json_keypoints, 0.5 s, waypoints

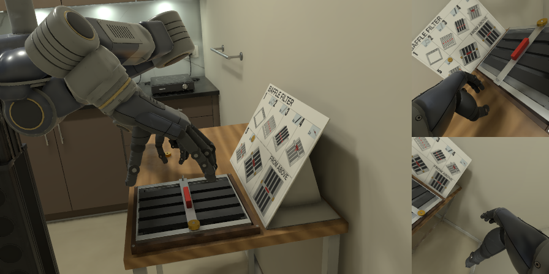R 329 -472 1137, 0 0 -100, 100 0 0, 96, tips 15 -12 123, 21 106 124, 4 106 125, -13 107 122, -28 104 102. L 359 54 936, 3 -3 -100, -93 36 -4, 38, tips 15 -20 124, 24 -73 125, 6 -73 125, -10 -40 66, -21 -39 60. Base. Camera 317 -968 1370, 14 93 -34, 98 -17 -7
{"right": {"points": [329.6, -472.2, 1256.5, 271.3, -472.1, 1136.7, 387.3, -472.1, 1136.4], "thumb": [15.0, -12.1, 123.1], "index": [21.1, 105.7, 124.2], "middle": [4.0, 106.3, 125.3], "ring": [-12.5, 106.7, 121.6], "little": [-28.1, 104.4, 102.2]}, "left": {"points": [355.7, 57.4, 1055.7, 332.5, 64.8, 934.7, 386.0, 43.9, 936.9], "thumb": [15.1, -20.5, 124.1], "index": [23.8, -73.0, 125.4], "middle": [6.2, -73.0, 125.0], "ring": [-9.6, -39.9, 66.0], "little": [-21.1, -38.8, 59.7]}, "base": [0.0, 0.0, 0.000]}

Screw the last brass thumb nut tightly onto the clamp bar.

{"right": {"points": [329.5, -471.5, 1256.9, 271.2, -471.3, 1137.0, 387.2, -471.4, 1136.8], "thumb": [14.9, -12.0, 123.1]}, "left": {"points": [347.6, 261.9, 1050.1, 319.2, 265.4, 930.0, 376.4, 258.9, 930.1], "thumb": [15.3, -20.5, 124.1], "middle": [6.1, -73.7, 125.0], "ring": [-9.7, -39.9, 65.8], "little": [-20.9, -38.7, 59.7]}}
